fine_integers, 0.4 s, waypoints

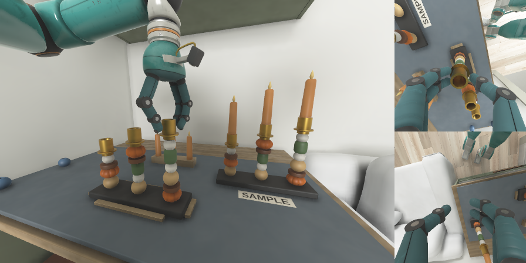R 391 -70 294, 1 -1 -100, -36 93 -1, 34, tips 0 -26 146, 12 25 147, -12 25 147. L 319 308 211, 0 0 -100, -99 -16 0, 33, tips 0 26 145, 12 -25 147, -12 -25 146. Base. Head 46 11. Camera 170 67 247, 68 70 -19, 72 -70 0
39098,-6981,29414,-5789,30817,-138,3412,0,-2617,14585,1152,2497,14676,-1151,2513,14650,31866,30787,21082,-23917,20338,-33,3337,0,2585,14529,1152,-2457,14653,-1151,-2466,14635,0,0,0,8002,1931

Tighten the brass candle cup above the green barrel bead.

39125,-6967,29421,-5789,30817,-136,3393,0,-2558,14540,1151,2486,14682,-1152,2526,14646,31910,30575,21134,-30176,8487,-33,3341,0,2615,14563,1151,-2521,14641,-1152,-2437,14640,3,0,0,8000,1932
